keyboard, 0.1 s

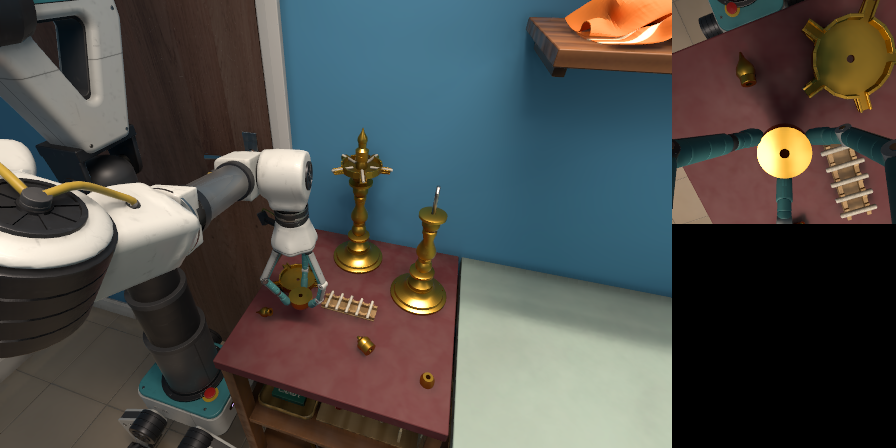R -79 563 498, 1 100 0, 93 -1 38, 44, tips 0 -28 199, 25 15 199, -24 14 199. Camera 638, 0 60 80, 100 1 0

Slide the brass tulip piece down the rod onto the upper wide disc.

> d17 r21 w4 x15
